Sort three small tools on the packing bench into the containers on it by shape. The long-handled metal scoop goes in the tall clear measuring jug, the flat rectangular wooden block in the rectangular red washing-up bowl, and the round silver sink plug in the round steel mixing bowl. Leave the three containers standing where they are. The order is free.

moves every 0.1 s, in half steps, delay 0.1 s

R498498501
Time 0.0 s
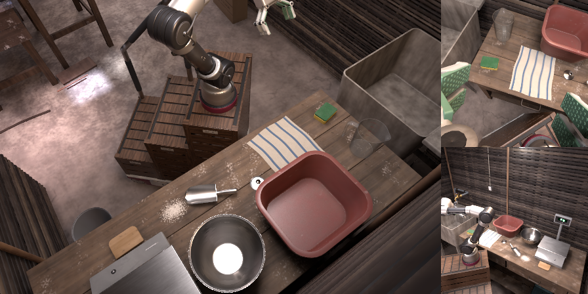C559 R545700495541579454421505438112

R499502494498504500500
R502508484496510499500
R507520469492518498500
R512532449488526499500
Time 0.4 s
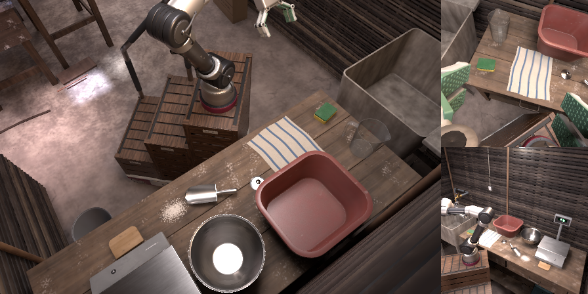C559 R546702492539578451418505443112

R513540437486532499500
R511542435486534499500
R510544432488536499500
R510546431488536499500
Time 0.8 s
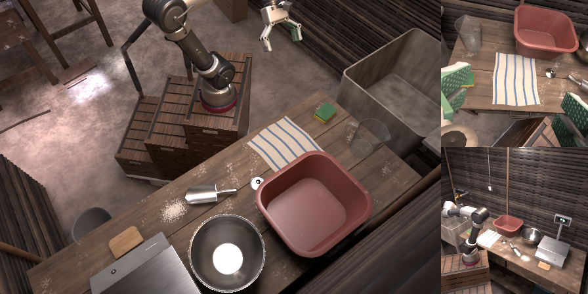C559 R549711478525573436407500464112

R511548429489536502500
R511548429491536502500
R507550428494536501500
R505552425494536501500
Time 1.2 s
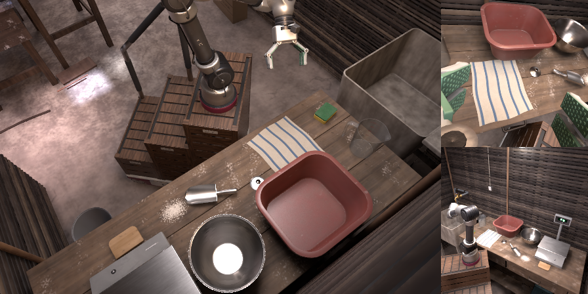C559 R552722462505569428400497491112

R502556422493536502500
R498562421495536503500
R492566420496536501500
R488568421496534501500
